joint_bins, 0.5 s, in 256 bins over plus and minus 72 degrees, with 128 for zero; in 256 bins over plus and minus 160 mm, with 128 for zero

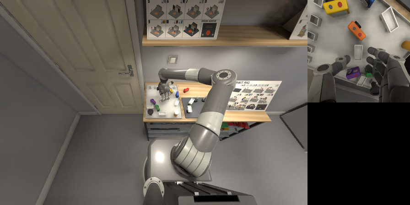R joints 38 74 67 98 127 -80 51, 616 61 84, -3 -2 -100, -90 -43 4, 46, tips 0 -36 176, 30 33 178, 0 33 178, -30 34 178. Torso joints 881. Base. Camera 11 157 897, 55 -1 -84, -1 -100 0

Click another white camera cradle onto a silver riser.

127 129 127 127 128 128 128 77 128 128 128 128 128 128 128 128 128 128 128 128 128 128 128 128
